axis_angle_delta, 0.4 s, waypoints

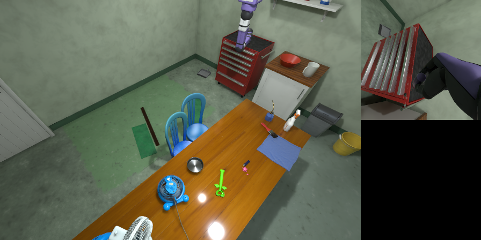R 494 111 1143, 41 -29 -86, 57 83 -1, 3, tips 10 29 121, 17 60 122, 7 33 70, -8 29 64, -17 31 57. Base. Camera -1857 -833 2238, 47 45 -76, 69 -73 0

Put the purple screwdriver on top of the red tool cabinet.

position: 0.0 0.0 0.0; rotation: 0.96 -0.09 0.26 0.1; gripper: 0.0; thumb: 0.7 3.0 -1.4; index: 0.4 -2.9 -1.2; middle: 0.0 0.0 0.0; ring: 0.0 0.1 -0.1; little: 0.0 0.0 0.1
base: 12.6 -0.9 6.5
